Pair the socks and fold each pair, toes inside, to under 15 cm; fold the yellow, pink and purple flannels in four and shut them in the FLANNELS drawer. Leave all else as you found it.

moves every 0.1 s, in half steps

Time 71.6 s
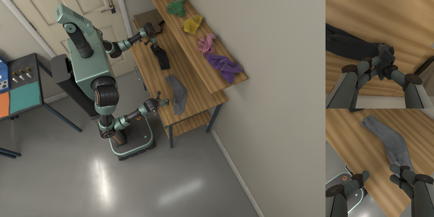C564 R482804414528579555595487471039t500471646i512527647m488528647e394774350 L465804551507597523438486577000t500510646i512495646m488495646e389770510

L530514467513516511500
L534516457514518514500
L536516458516518515500
L536518458516518513500
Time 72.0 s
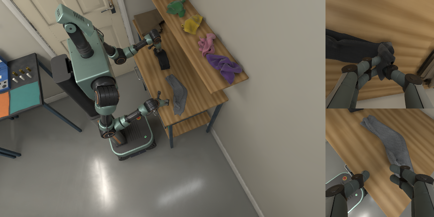C564 R482804414528579555595487471039t500471646i512527647m488528647e394774350 L472808543501594533451472583000t500510646i512495646m488495646e399772497

L532518461515518512500
L527522465512516513500
L522528470509514514500
L522532472508512514500
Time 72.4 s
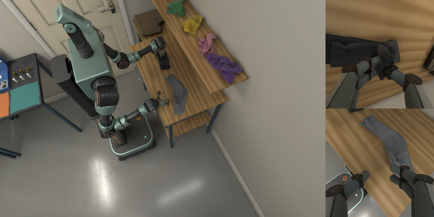C564 R482804414528579555595487471039t500471646i512527647m488528647e394774350 L478814536495591541464461585000t500510646i512495646m488495646e406772485

L521532474508512514500
L521532474508514514500
L519532473508514514500
L516532476507510509500
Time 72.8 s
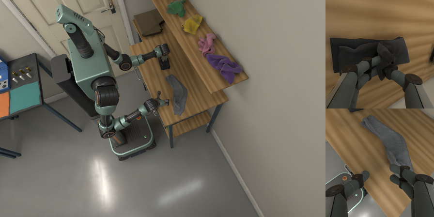C564 R482804414528579555595487471039t500471646i512527647m488528647e394774350 L483821531490588546477453585000t500510646i512495646m488495646e412770479

L512530481504508506500
L508532484503508503500
L508526486503508503500
L503514493
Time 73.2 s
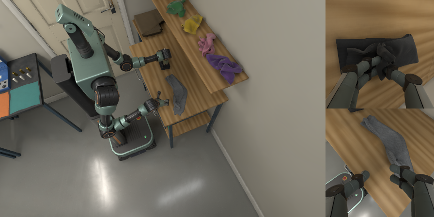C564 R482804414528579555595487471039t500471646i512527647m488528647e394774350 L485827527490587549483450585000t500510646i512495646m488495646e414768477

L499502497
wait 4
L497498501
hold
hold
